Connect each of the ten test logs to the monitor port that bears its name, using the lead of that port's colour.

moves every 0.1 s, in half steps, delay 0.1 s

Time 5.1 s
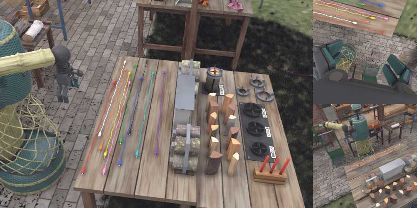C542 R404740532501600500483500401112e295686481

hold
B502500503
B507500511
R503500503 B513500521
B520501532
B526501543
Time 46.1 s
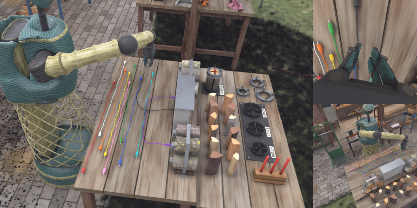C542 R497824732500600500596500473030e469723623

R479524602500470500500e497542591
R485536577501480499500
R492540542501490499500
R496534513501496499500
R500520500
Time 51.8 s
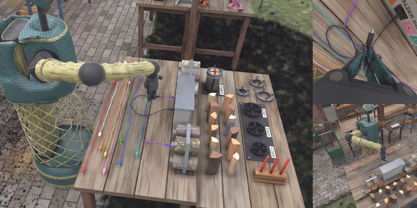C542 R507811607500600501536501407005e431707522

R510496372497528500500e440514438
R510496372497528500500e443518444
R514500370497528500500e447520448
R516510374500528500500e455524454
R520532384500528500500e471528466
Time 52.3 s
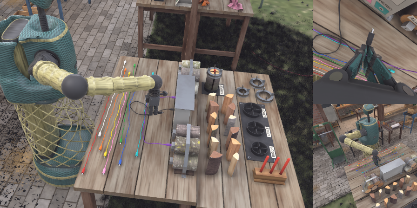C542 R511811571500600500510500401005e416713506

R526552402497524500500e490530481
R528570436497518500500e512532495
R525578469499514499500e527532506
R519564490499508499500e527524508
R511540499499504499500
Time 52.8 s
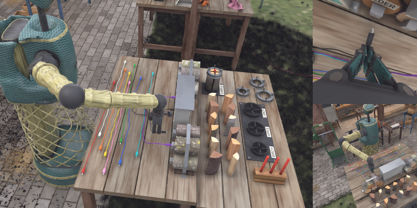C542 R518827552500600501492501400005e419721504

R506518503
hold
hold
hold
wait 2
R499498504
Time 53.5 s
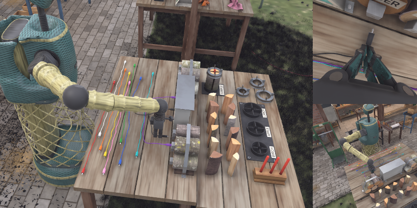C542 R519831552500600500491500400005e420722505

R500498506
hold
hold
hold
R510500506
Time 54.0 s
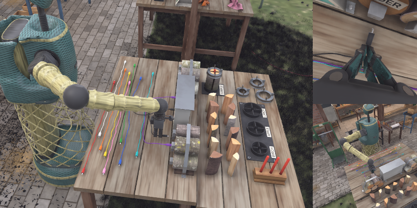C542 R519831553500600500491500400005e421722505

R520500510
R522500509
R517498502
R515498498
R514500499
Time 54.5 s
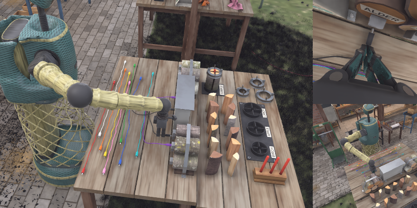C542 R524831554500600500491500400005e425722509

R516500501
R517498499
R518498498
R521498497e506508503
R521498497
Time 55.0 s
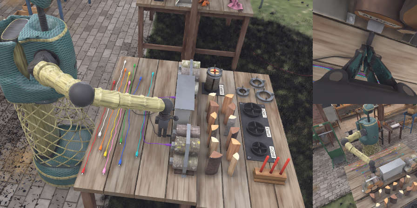C542 R526831554499600500491500400005e427723510

hold
hold
R507498501
R501498501498500496512
R499498501
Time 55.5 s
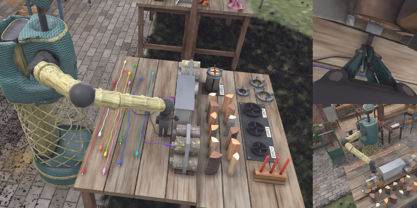C542 R527831554499600500491500400010e427723510

hold
hold
hold
hold
R499496501
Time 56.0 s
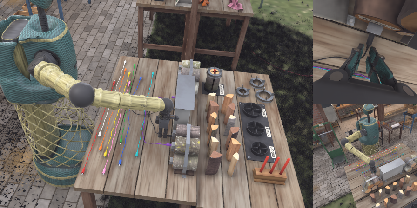C542 R526831554500600500491500400018e426722510

R493482502
R486466504500502500500
R476442503500512500500e468476485
R469424502500526500500e458468481
R462420498500542500500e452464481
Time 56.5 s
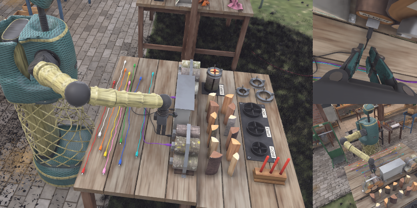C542 R522819554501600500481500402018e420717507

R454426491500554500512e445464480
R445444478500558503500e438474474
R437462465500560503500e433484467
R431478457500560503500e427496462
R429486453500560503500e423504460
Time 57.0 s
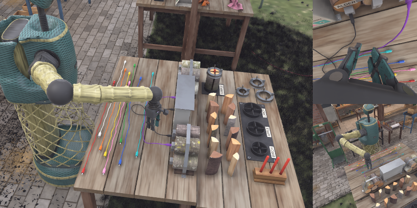C542 R507806546501600500434500425030e402711498

R431492452499560501500e423512460
R436498454499558501500e428518463
R447524463500556503500
R462554474500556503500
R476576484499558501500e495520490
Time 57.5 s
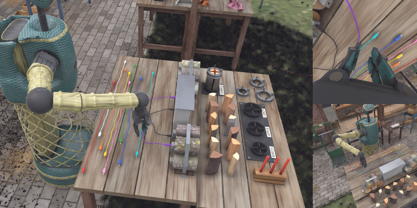C542 R492810535500600500405500470030e386716489

R487582491499558501500e511520497
R493582496500550500500e520514502
R496576499500536500500e523510504
R499556501500520500500e523512504
R499536501e514510502
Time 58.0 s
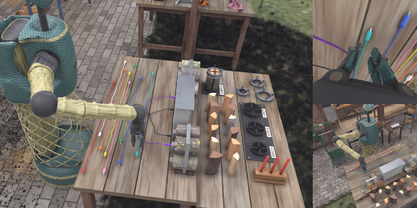C542 R490831533500600500400500509030e391720490

R499518501499502499500e506506500
hold
hold
hold
R501512499500500500490
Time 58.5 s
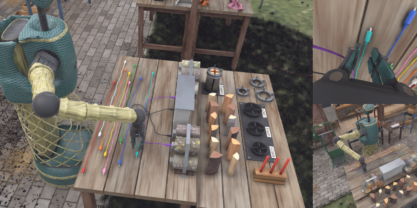C542 R490833534500600500400500510030e392721490

R504524496
R503528497
R500522500500498500500
R499516501
R501510501
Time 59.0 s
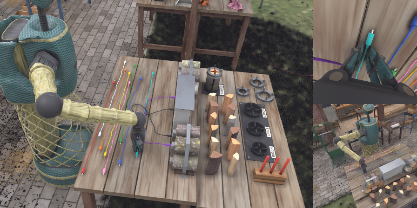C542 R490840533500600500400500509020e395722490

R501506501
R499504501
R499502501500500500480
hold
hold
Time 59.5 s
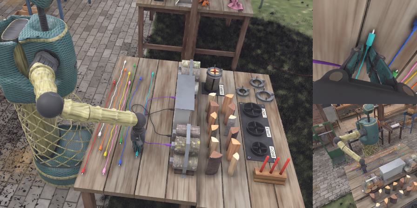C542 R491841533500600500400500509006e396722491

hold
hold
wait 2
R499482501500498500500
R500458503500494500500e481496494
R503428503500476500500e470490492
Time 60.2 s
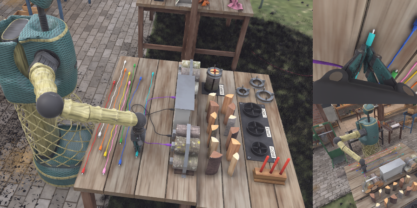C542 R491838533500600500400500508006e394722490

R501410501500456500500e468488493
R504402501500442500500e468486493
R507402501500436500500e474486496
R517404499500434500500e487482502
R530410497500436500500e500478508
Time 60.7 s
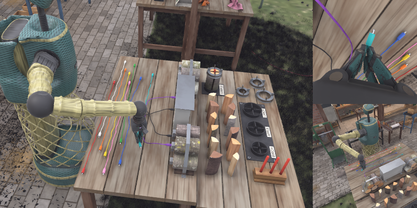C542 R492814533501600500408501462006e386718488

R548432494499440501500e528476520
R566460492499442501500e550480526
R572506492500440500500e561496525
R567544491500438497500e562512521
R553572491500438497500e556526515
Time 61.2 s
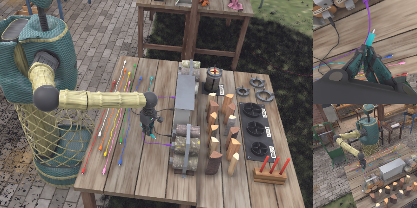C542 R507804531499600500443500418006e399715495

R539586495500438497500e547534510
R527590497500444497500e540536506
R518586498500456497500e533534505
R511566499500474497500e524528503
R506544500
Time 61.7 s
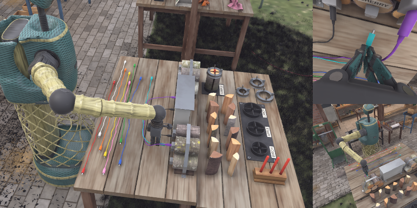C542 R516827530500600500489500401006e410724497

R503520500
R500506500500500500500
R499500501
hold
hold
hold
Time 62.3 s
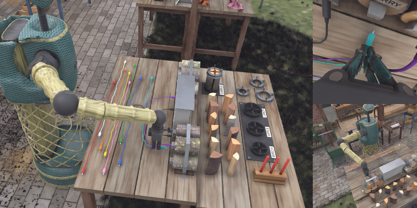C542 R517831530500600500490500400005e411725498

hold
R499500501
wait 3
R510498504500494500500
R523498507500490500500
R524500506
R520500502
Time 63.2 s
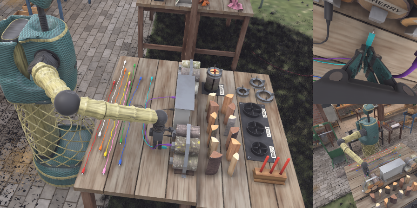C542 R520831531500600500495500400005e414725500

R514498499
R514496499
R514498499
R516498501
R517498499
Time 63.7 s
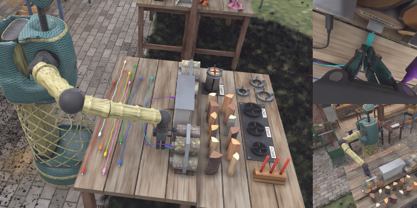C542 R523831530499600500495500400005e417725502

R517498499
R514498499
hold
hold
R504498501
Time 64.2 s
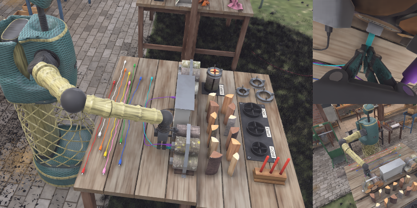C542 R524831530499600500495500400005e419725503

R499498501498500496512e488502492
hold
hold
hold
hold
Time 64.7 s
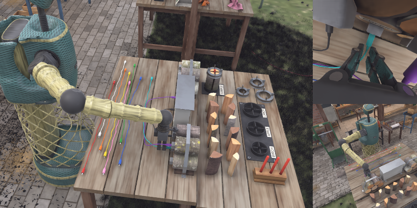C542 R525831531500600500495500400018e417725502

R497498500
R496496502
R493482502
R489462503500498500500
R482434508500494500500
